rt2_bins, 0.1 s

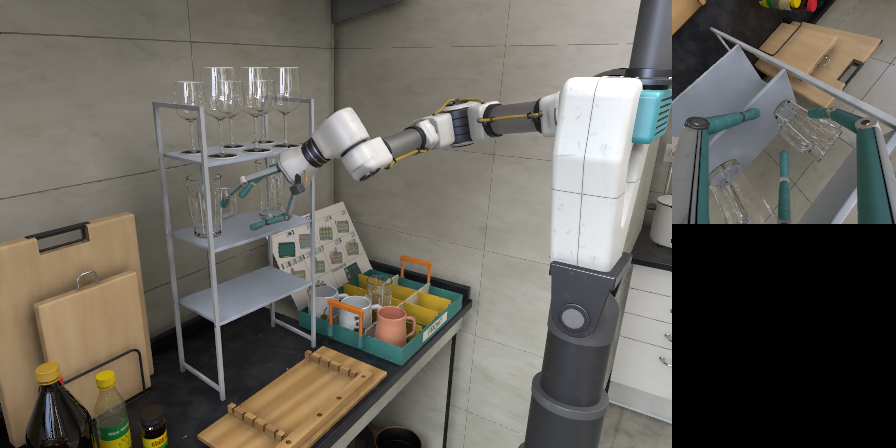R 678 146 446, 74 31 -60, 56 23 80, 83, tips 0 -48 200, 41 24 199, -41 24 200. Base. Camera -143 823 746, 60 -74 -31, -77 -63 1

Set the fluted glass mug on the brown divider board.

0 136 131 125 128 128 128 135 128 128 128 128 128 128 128 128 128 128 128 128
